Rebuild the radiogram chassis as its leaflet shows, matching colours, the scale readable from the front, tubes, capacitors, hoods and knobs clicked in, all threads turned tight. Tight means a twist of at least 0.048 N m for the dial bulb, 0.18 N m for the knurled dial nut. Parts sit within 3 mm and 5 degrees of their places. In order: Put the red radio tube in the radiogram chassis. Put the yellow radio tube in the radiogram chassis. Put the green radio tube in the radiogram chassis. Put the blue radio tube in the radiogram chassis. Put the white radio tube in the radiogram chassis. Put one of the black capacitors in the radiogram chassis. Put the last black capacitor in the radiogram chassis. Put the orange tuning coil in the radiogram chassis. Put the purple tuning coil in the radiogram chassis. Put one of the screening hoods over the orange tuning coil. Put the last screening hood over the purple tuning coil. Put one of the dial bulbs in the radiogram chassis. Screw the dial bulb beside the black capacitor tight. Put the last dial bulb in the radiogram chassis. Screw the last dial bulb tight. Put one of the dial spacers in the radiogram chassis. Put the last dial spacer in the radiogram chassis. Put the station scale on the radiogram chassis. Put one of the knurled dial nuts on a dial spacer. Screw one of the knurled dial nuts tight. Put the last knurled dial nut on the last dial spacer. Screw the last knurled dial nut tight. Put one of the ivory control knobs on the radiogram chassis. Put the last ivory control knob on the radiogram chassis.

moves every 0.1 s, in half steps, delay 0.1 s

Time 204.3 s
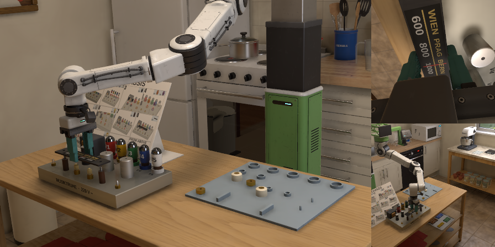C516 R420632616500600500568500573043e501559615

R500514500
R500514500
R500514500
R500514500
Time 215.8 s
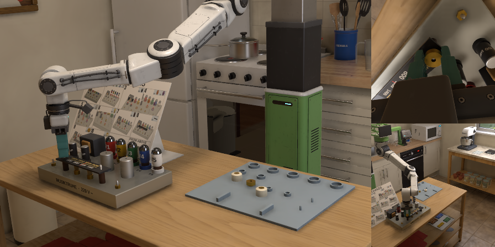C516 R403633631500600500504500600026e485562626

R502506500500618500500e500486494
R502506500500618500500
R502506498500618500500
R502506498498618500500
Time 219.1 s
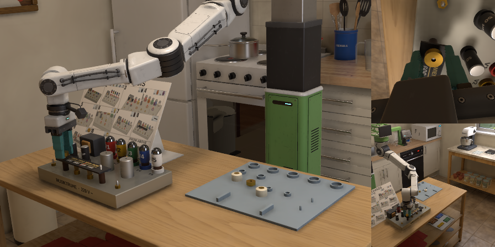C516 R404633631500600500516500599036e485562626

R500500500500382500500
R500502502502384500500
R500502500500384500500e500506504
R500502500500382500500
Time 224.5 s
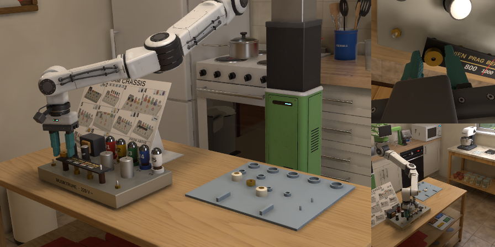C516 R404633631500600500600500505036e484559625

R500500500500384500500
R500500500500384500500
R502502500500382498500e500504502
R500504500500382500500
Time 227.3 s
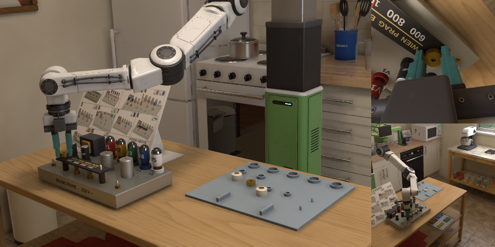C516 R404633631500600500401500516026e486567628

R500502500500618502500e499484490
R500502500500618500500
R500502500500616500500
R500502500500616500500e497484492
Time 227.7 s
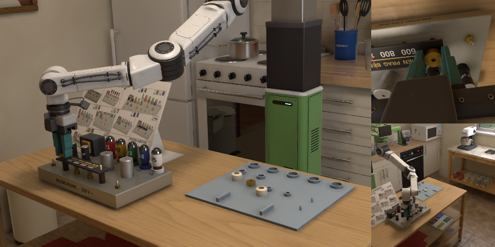C516 R404633631500600500437500578026e485565627

R500502500500618500500
R500502500500618500500
R500502500500618500500e502484494
R500502500500618500500
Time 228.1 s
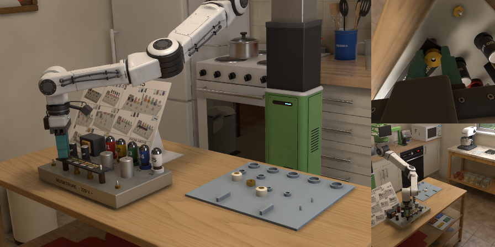C516 R404633631500600500516500599026e485562626

R500502500500618500500
R500502500500618500500e500486494
R500502500500618502500
R500502498500616502500
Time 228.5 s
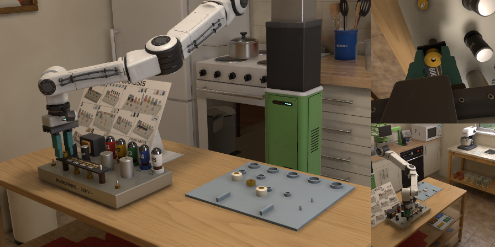C516 R404633631500600500584500554026e484560625

R500502498500616500500e500486496
R500502498498618500500
R500502500498618500500
R500502498500618500500e500488496
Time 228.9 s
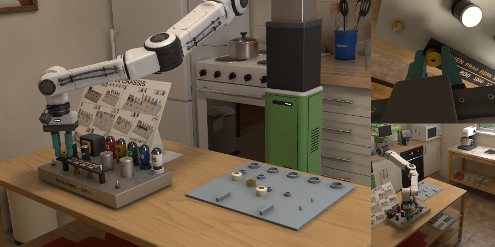C516 R404633631500600500597500474026e484558625

R500502498500618500500
R500502498500618502500
R500502498500610502510e498490496
R500502500500570500500
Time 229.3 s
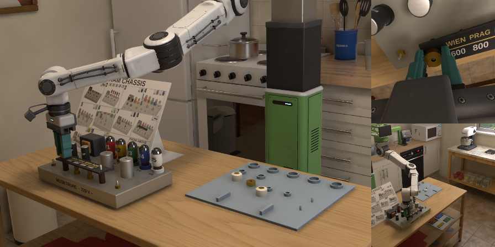C516 R404633631500600500540500409025e484557624

R500502500500528500500
hold
hold
R500502500
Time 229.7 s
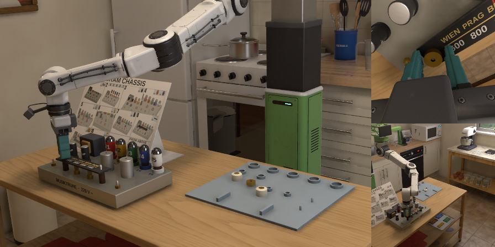C516 R404633631500600500536500407036e484556624

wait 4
R500502500500454500500
R500502500500408500500e502498498
R500502500500386500500
R500500500500384500500
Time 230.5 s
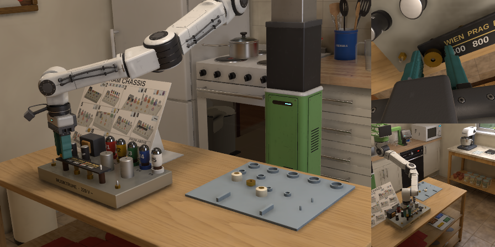C516 R404633631500600500570500429036e484557624

R500502502500382500500
R500502500500382500500e504504500
R500502502500382500500
R500502500500382500500
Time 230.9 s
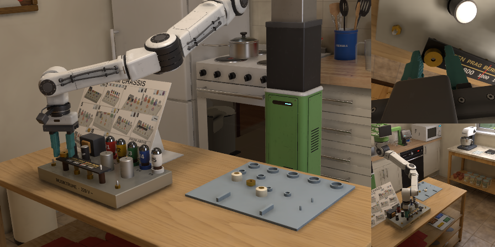C516 R404633631500600500600500504036e485559624

R500502500500384498500
R500502500500384498500e500502502
R500502502500382500500
R500502500500382500500
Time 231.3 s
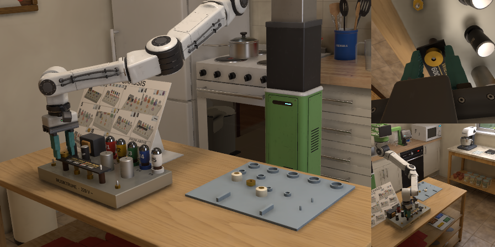C516 R404633631500600500555500583036e485561625

R500502500500382500500e504506502
R500502500500382500500
R500502500500384500500
R500502500500384500500
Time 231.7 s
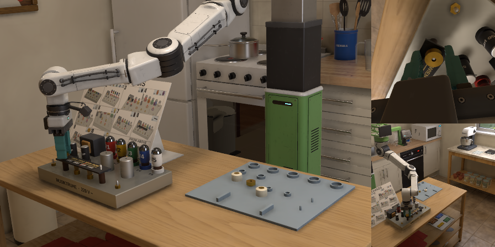C516 R404633631500600500485500599036e485563626

R500500502500382500500e502506502
R500502502500382500500
R500502500500382500500
R500502500500382500500e502510504
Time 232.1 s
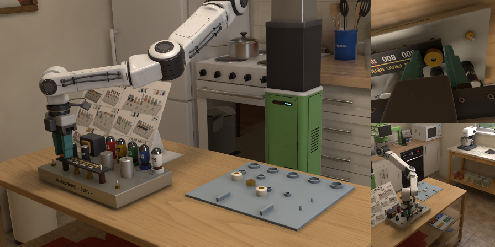C516 R404633631500600500411500546036e486566627

R500502500500384500500
R500502500500384500500
R500502500500382500500e502512506
R500500500500382500486
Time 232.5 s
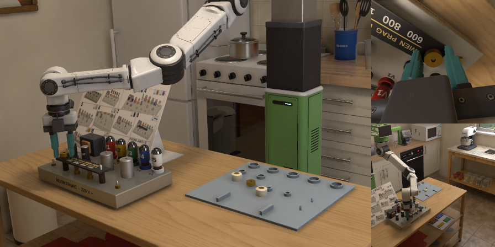C516 R404633631500600500403500475036e486569629

R500502500500382500500
R500504500500390500500e502510506
R500502500500430500500
R500502500500480500500
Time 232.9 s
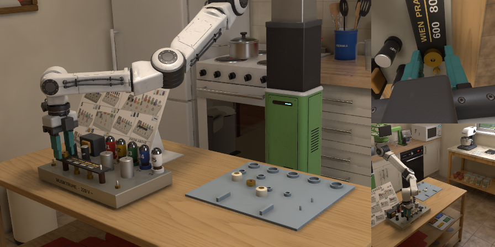C516 R404633631500600500452500412026e486571630

R500502500500542500500
R500502500500590500500
R500502500500612500495
R500502500500616502500e499482488
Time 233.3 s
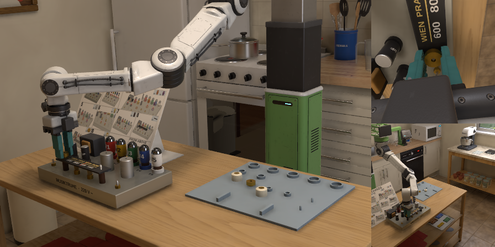C516 R404633631500600500422500438025e486570629

R500502500500618502500
R500502500500618500500
R500502500498618500500e497482490
R500502500498618500500
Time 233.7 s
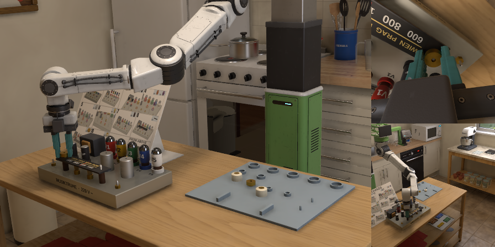C516 R404634631500600500401500516025e486567628

R500502500500618500500
R500502500500618500500e497482492
R500502500500618500500
R500502500500616500500
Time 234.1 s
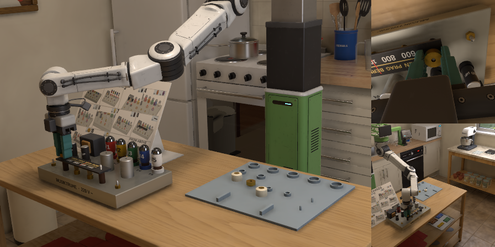C516 R404634631500600500446500584025e485564626

R500502500500616500500
R500502500500618500500e500484494
R500502500500618500500
R500502500500618500500
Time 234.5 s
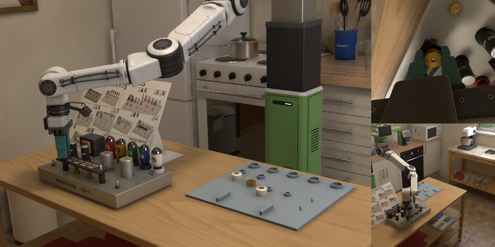C516 R404634631500600500536500593025e485561626

R500502500500618500500e500486494
R500502500500618500500
R500502500500616500500
R500502500500616500500e500488496
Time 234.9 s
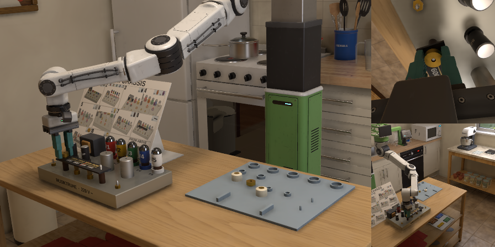C516 R404634631500600500589500545025e484560625

R500502500500618500500
R500502498500618500500
R500502498500618500500e502484494
R500502498500618500500
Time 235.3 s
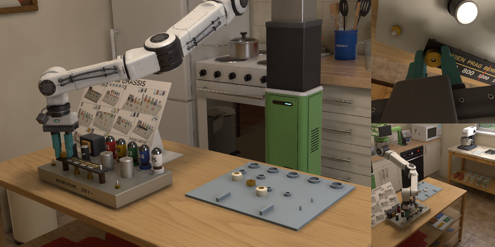C516 R404634631500600500593500464025e484558624

R500502500500618500500
R500502500500610500510
R500502500500572500500
hold
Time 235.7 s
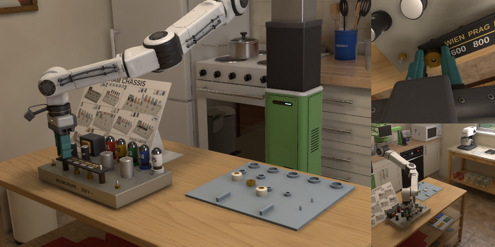C516 R404634631500600500540500408025e484557624

hold
R500502500500500500500
hold
hold
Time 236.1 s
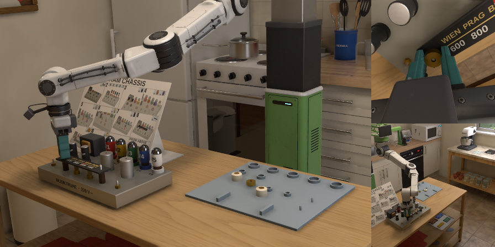C516 R404634631500600500535500406027e484557624

hold
hold
hold
R500502500500454500500e500494498
R500502500500408500500
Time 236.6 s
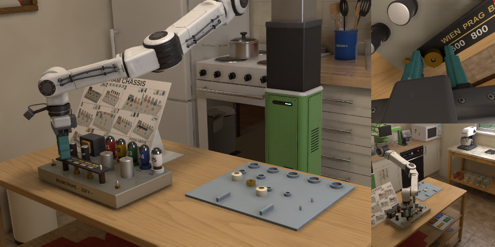C516 R404634631500600500537500407035e484557624

R500502500500384500500
R500502500500382500500e504504500
R500502500500382500500
R500502500500384500500
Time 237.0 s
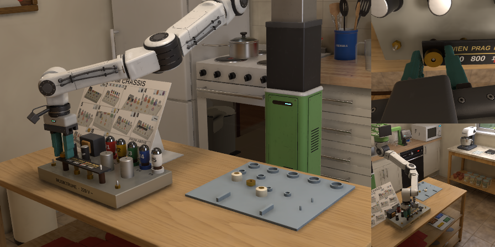C516 R404634631500600500596500473035e484558624

R500502500500384500500e502504500
R500500500500382500500
R500500500500382500500
R500502500500382500500e502504502
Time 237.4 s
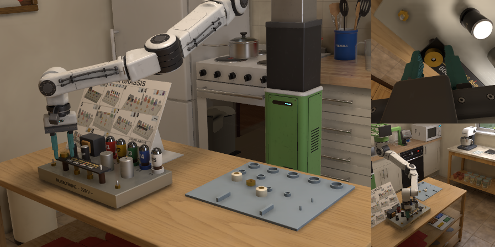C516 R404634631500600500590500544035e485560625

R500504500500382500500
R500502502500384500500
R500502502500384500500e502508502
R500500500500382500500
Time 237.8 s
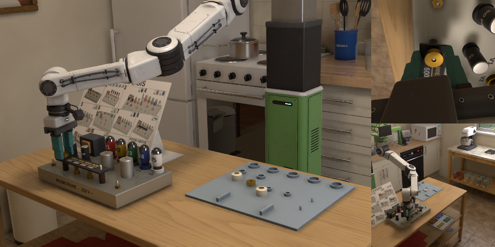C516 R404634631500600500528500596035e485562626

R500502500500382500500
R500502500502382500500e500508502
R500502500500384500500
R500502500500384500500
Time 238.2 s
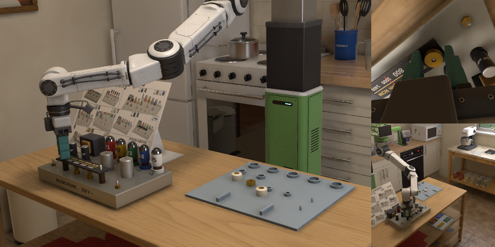C516 R404634631500600500438500579035e485564626

R500502502500382500500e502510504
R500502500500382500500
R502502500500382500500
R500502502502382500500e502510506
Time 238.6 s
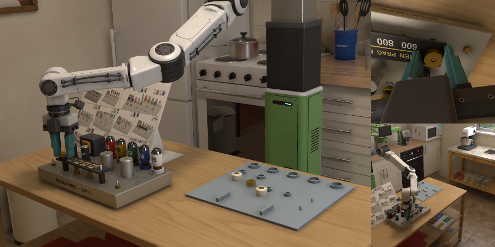C516 R404634631500600500400500507035e486567628

R500502500500382500500
R500500498500384500486
R500502500500384500500e502512506
R500502500500390500500
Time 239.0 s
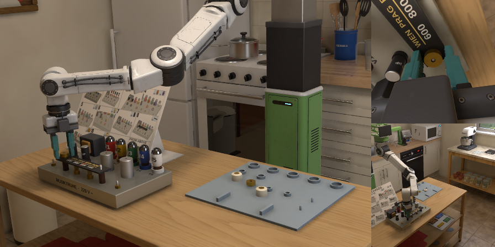C516 R404634631500600500421500438035e486570629

R500502500500428500500
R500502500500480500500
R500502500500542500500
R500502500500590500495e499484490
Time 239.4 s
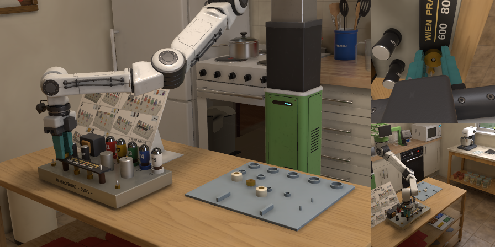C516 R404634631500600500449500414025e486571630

R500502500500612500500
R500502500500616500500
R500502500500618500500e499482490
R500502500500618500500
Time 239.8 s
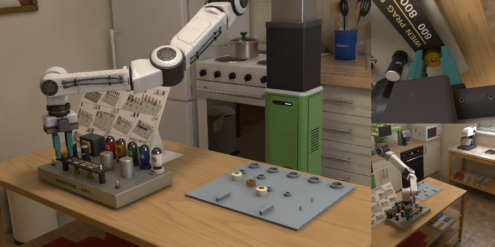C516 R404634631500600500401500485025e486568628

R500502500500618500500
R500502500500618502500e499482490
R500502500500618502500
R500502500500616500500
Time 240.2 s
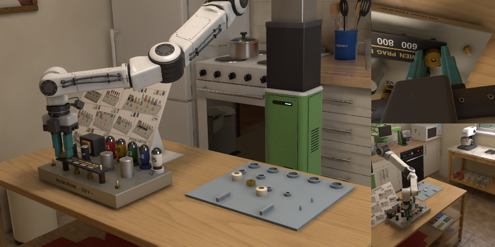C516 R404634631500600500417500556025e485565627

R500502500500616500500
R500502500500618500500e498486494
R500502500500618500500
R500502500500618500500e499482492
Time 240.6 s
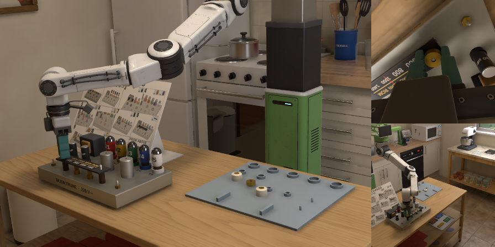C516 R404634631500600500486500599025e485563626

R500502500500618500500
R500502500500618502500
R500502500500616502500e500486494
R500502498500616500500
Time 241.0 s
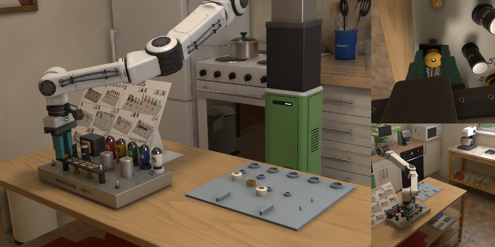C516 R404634631500600500564500577025e485560625

R500502498498618500500
R500502498498618500500
R500500500500618500500e500486494
R500500500500618500500
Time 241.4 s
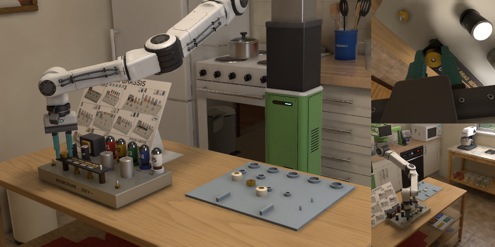C516 R404634631500600500600500505026e484559625

R500502500500620500500
R500502500500612500500e502486496
R500502500500572500500
R502502500500530500500
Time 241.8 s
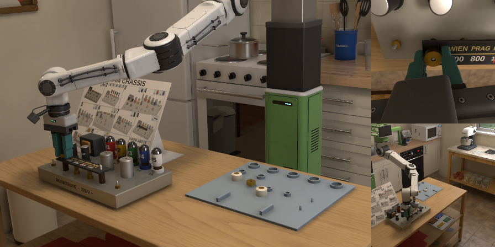C516 R404634631500600500574500433027e483557624

hold
hold
R500502500500522500500
R500502500500540500500
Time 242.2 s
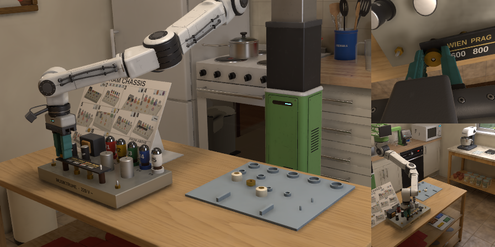C516 R404634631500600500569500428026e484557624

R500502500500532500500
hold
hold
hold
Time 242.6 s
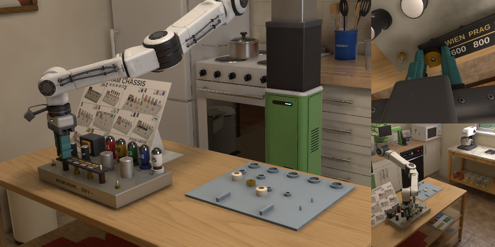C516 R404634631500600500555500417025e484557624

R502502500500502500511
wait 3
R502500500
R502496500
R502476500
R508452499500496500512
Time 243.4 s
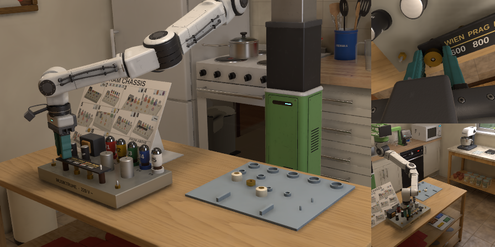C516 R404630631500600500555500417041e484556623

R532438494500480500500
R563436488500460500500e563466448
R595446482500442500500
R617464478502428498500
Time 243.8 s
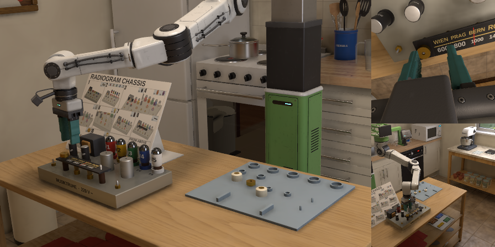C516 R415619629499600499574500433042e496550614

R629480476502420498500
R633490475502418500500e630504461
R633496477500418500500e633508473
R633502475500418498500e633514485
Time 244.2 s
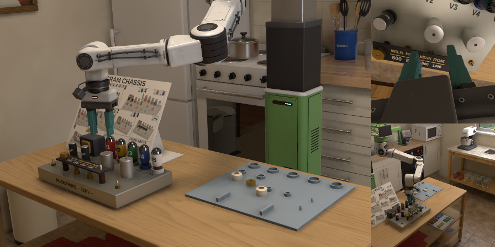C516 R445616623499600499600501490042e523552606

R633508475502418498500e634520497
R633512475502418498500e637522509
R633516475502418500500e638520521
R631520475502418500500e636522533
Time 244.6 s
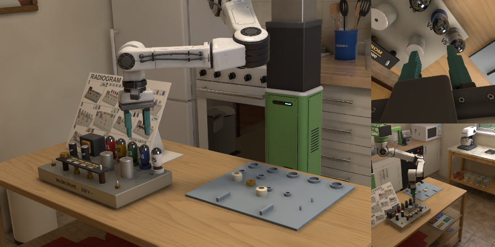C516 R469617618499600500592501540042e551557607

R631524475502418498500
R631524475500420498500
R629528476500420498500
R629532476500422498500
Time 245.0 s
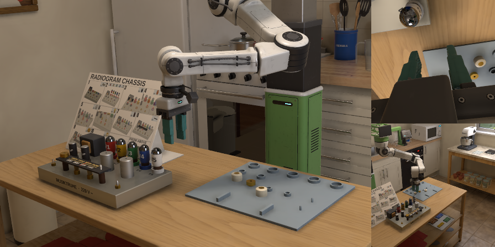C516 R499623612500600500548500588042e579562619

R625538478500422500500
R625542478500424500500
R623548476500424500500
R619554476502428498500
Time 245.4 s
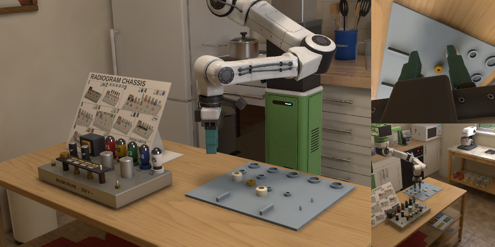C516 R522630608499600500502500600042e599568639

R607564481502434498500e549522581
R591572484500444498500e533522570
R561568488500462500500
R534556494500480500500
